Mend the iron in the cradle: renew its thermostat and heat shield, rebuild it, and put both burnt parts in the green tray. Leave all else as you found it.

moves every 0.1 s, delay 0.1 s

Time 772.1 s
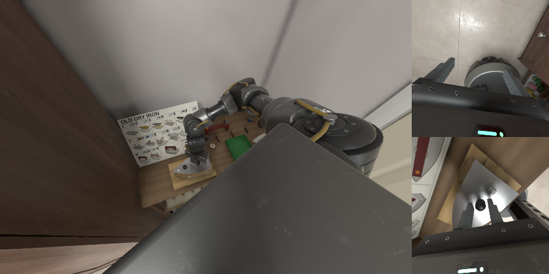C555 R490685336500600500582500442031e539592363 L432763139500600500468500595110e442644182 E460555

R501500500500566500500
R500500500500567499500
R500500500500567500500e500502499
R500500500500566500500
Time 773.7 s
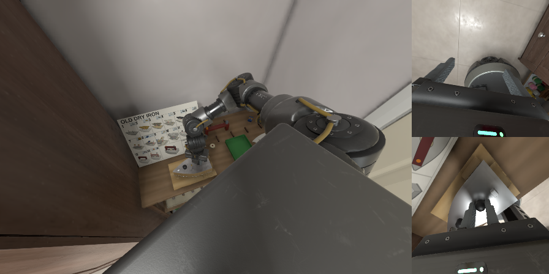C555 R490685336500600500600500500021e535586365 L431763139500600500468500595110e442644183 E460555

R500500499500434500500e492489503
R500500500500434500500
R500500500500434500500
R500500500500434501500e491489502
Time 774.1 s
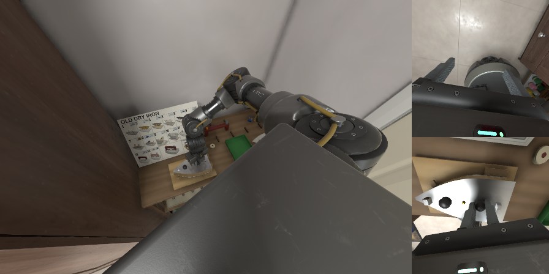C555 R490685336500600500563500578021e532582366 L431763139500600500468500595110e442644182 E460555

R500500500500433501500
R501500500500434500500
R501500500500434500500
R501500500500434500500
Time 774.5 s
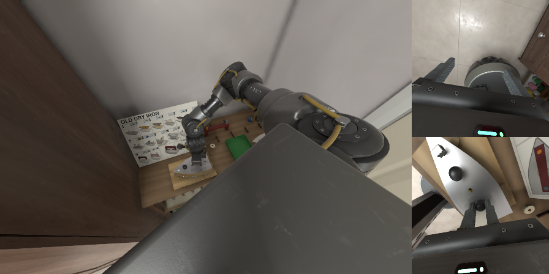C555 R490685336500600500478500597021e528577366 L432763139500600500468500595110e442644182 E460555

R501500500500434500500e497495501
R500500500500434500500e500498501
R500500500500434500500e501501500
R500500500500434500500
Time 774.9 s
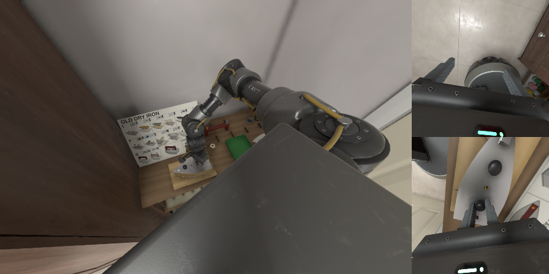C555 R490685336500600500410500543021e527576367 L431763139500600500468500595110e442644182 E460555

R500500500500438500500
R500500500500459500500
hold
R500500500500497500500
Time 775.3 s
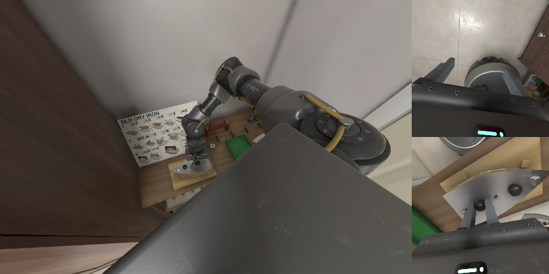C555 R490685336500600500401500486021e525574367 L432763139500600500468500595110e442644182 E460555

hold
hold
R500500500500525500510
R500500500500550500500
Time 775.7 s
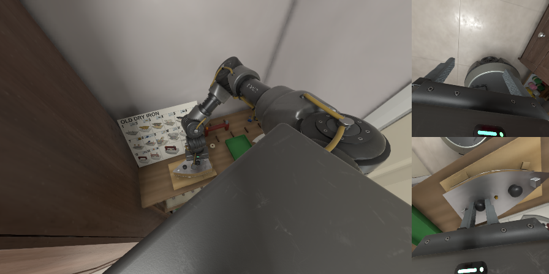C555 R490685336500600500400500495021e525575367 L432763139500600500468500595110e442644182 E460555

R500500500500565500500
R501500500500566500500
R500500500500565500500
R500500500500565500500e509509499
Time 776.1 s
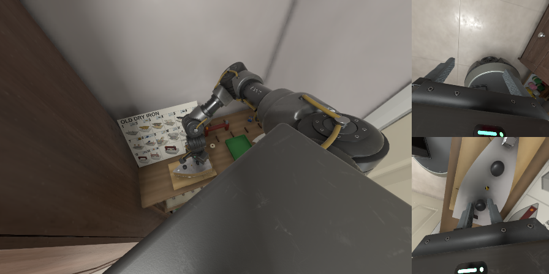C555 R490685336500600500433500575031e530580366 L431763139500600500468500595110e442644182 E460555

R500500500500566500500
R500500501500567500500
R500500500500566500500
R500500500500565500500
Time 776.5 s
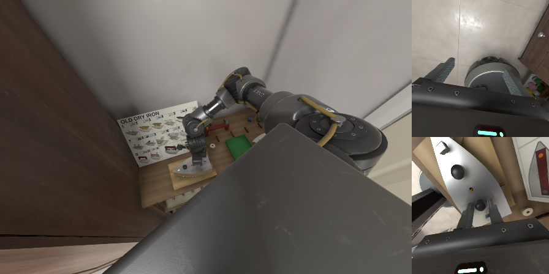C555 R490685336500600500516500599031e534584365 L432763139500600500468500595110e442644183 E460555

R500500500500566500500e506509497
R500500500500566500500
R500500500500566500500
R500500499500566500500
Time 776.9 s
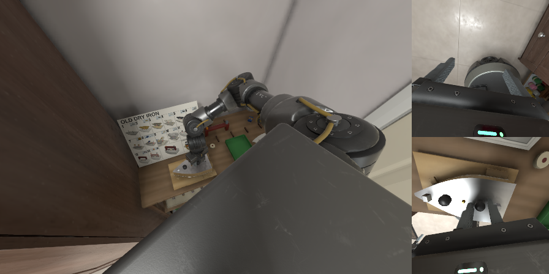C555 R490685336500600500587500548031e537588364 L432763139500600500468500595110e442644182 E460555

R500500500500566500500
R500500500500566500500e504508497
R500500500500566500500
R500500500499566500500
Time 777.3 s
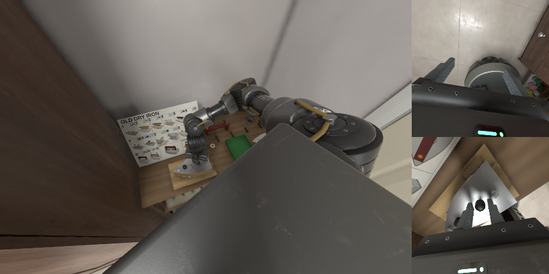C555 R490685336499600500592501462031e539592363 L431763139500600500468500595110e442644182 E460555

R500500500499566500500
R500500500500566500500e500502499
R500500500500566499500e497499500
R499500500500566500500
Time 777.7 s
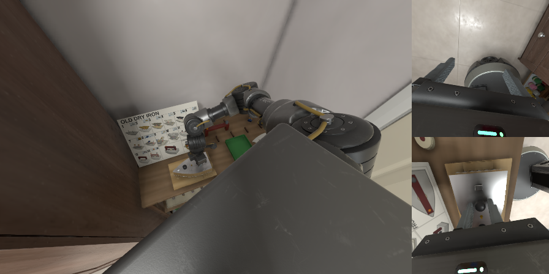C555 R490685336500600500528500404031e540593362 L431763139500600500468500595110e442644182 E460555

R500500500499566500500e500500500
R501500500500558500485e499497502
R500500500500516500500
R500500500500470500500
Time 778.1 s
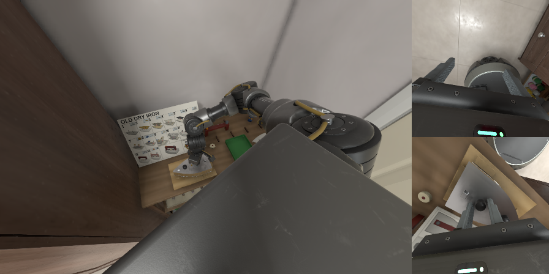C555 R490685336500600500462500407022e540593362 L431763139500600500468500595110e442644183 E460555

R500500500500441500500
R500500500500434500500e492489504
R500500500500434500500
R500500500500434500500
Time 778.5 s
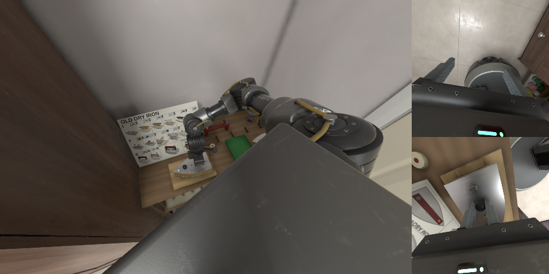C555 R490685336500600500543500410021e538589364 L431763139500600500468500595110e442644182 E460555

R500500500500434500500
R500500500500434500500e491488504
R500500499500433500500
R500500499500434500500
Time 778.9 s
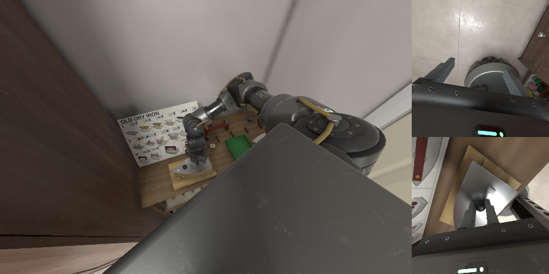C555 R490685336500600500597500477021e535585365 L431763139500600500468500595110e442644183 E460555

R500499499500434500500
R500499499500434500500
R500499499500434500500e491488503
R500499499500433500500
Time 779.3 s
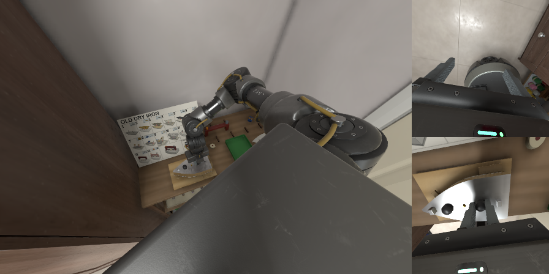C555 R490685336500600500578500562021e532582366 L431763139500600500468500595110e442644182 E460555

R500499499500434500500
R501499500500434501500e491487502
R501499500500434501500
R501499500500434500500e494493501
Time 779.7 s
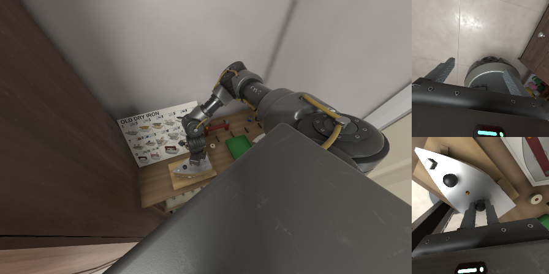C555 R490685336500600500501500600021e528577367 L432763139500600500468500595110e442644182 E460555

R501499500501433500500
R501499500500433500500e498498500
R501499500500434500500e500499500
R501499500501434500500
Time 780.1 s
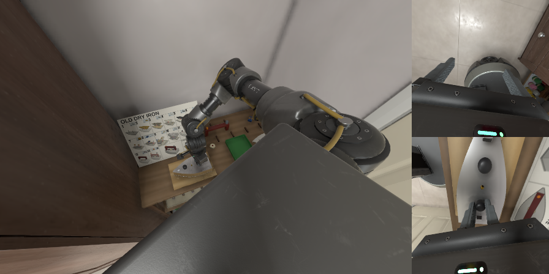C555 R490685336500600500422500563021e527576366 L432763139500600500468500595110e442644182 E460555

R500499500501434500500
R500499500500442500510
R500499500500483500500
R500499500500530500500
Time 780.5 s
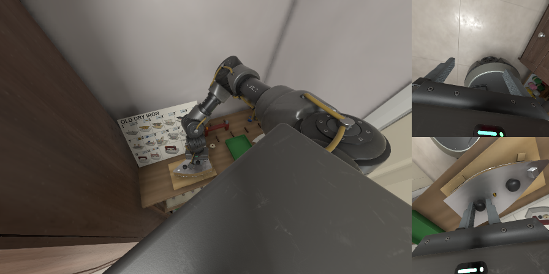C555 R490685336500600500400500500031e524574367 L432763139500600500468500595110e442644183 E460555

R501500500500559500500
R500500501500566500500
R500501501500567500500
R500500500500566500500e509509499
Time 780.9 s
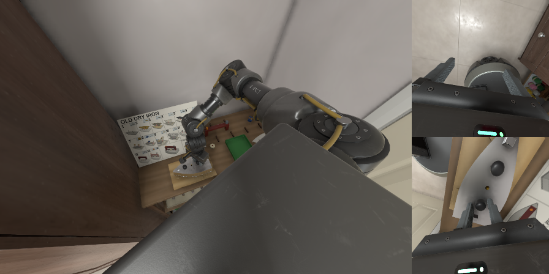C555 R490685336500600500433500575031e529578366 L431763139500600500468500595110e442644183 E460555

R500500500500566500500
R500500500500566500500
R500501500500566500500
R500500500500565500500
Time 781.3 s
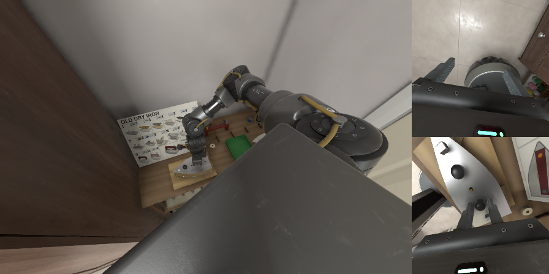C555 R490685336500600500517500599031e533582366 L432763139500600500468500595110e442644182 E460555

R500500500500566500500
R500500500500566500500e506509497
R500500500500566500500
R500500500500566500500
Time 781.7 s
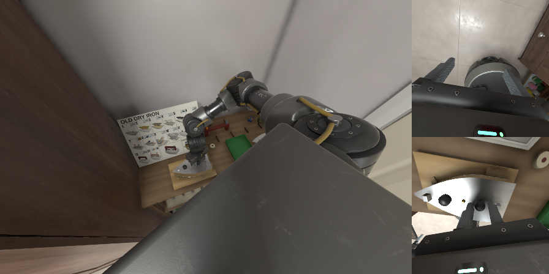C555 R490685336499600500587500549031e536587365 L432763139500600500468500595110e442644182 E460555

R500500500500566500500
R500500500500566500500e504508497
R500500500500566500500
R500500500499566500500
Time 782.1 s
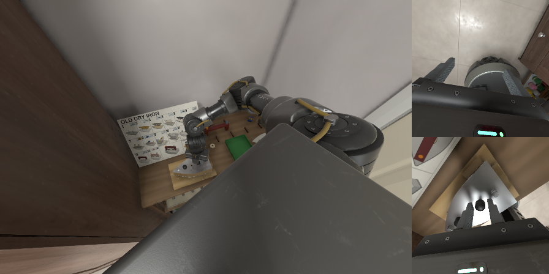C555 R490685336499600500592501462031e538590363 L431763139500600500468500595110e442644182 E460555

R500500499499566500500
R500500500500566500500
R500500500500566499500e499502499
R500500500500566500500e498498501
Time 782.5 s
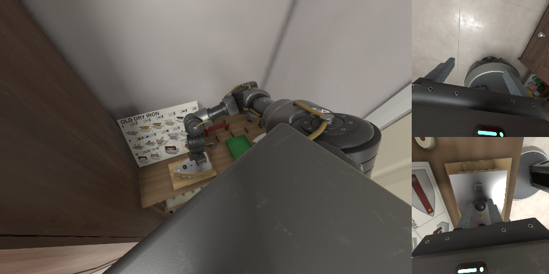C555 R490685336500600500528500404031e540594362 L431763139500600500468500595110e442644182 E460555

R499500500500565500500
R500500500500561500500e499499501
R501500500499541500500
R500499500500519500500
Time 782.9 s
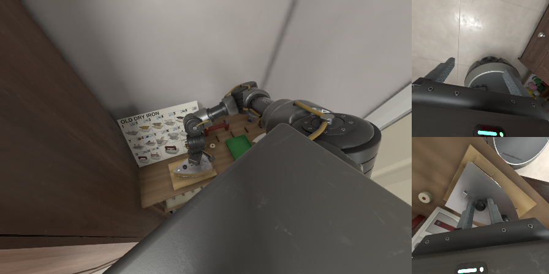C555 R490685336500600500453500412031e540593362 L432763139500600500468500595110e442644183 E460555

R500500500500504500500
hold
hold
R501500500500475500485e497493503
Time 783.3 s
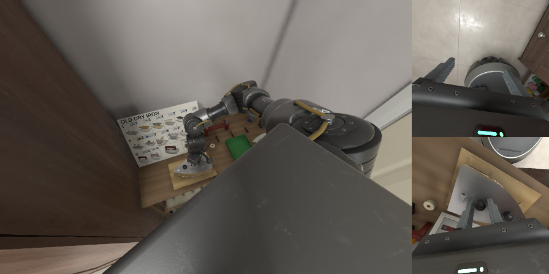C555 R490685336500600500449500414031e540593362 L432763139500600500468500595110e442644183 E460555

R501499500500450500500
R500499500500435500500
R500500500500434500500
R500500500500434500500e493489504
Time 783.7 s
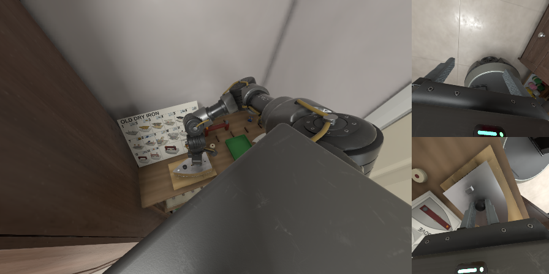C555 R490685336500600500522500403021e538589364 L432763139500600500468500595110e442644183 E460555

R500500500500434500500
R500500500500434500500
R500500500500435500500
R500500500500433500500e491489503
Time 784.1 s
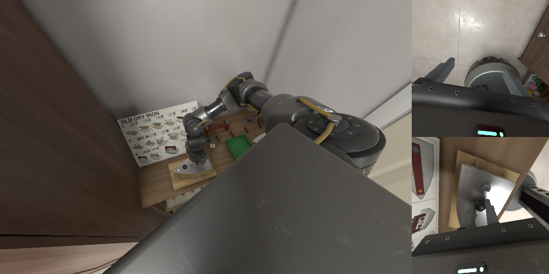C555 R490685336500600500590500456021e535586365 L432763139500600500468500595110e442644183 E460555

R500500500500434500500
R501500500501433500500
R501499500500434500500e491488503
R501499500500434500500
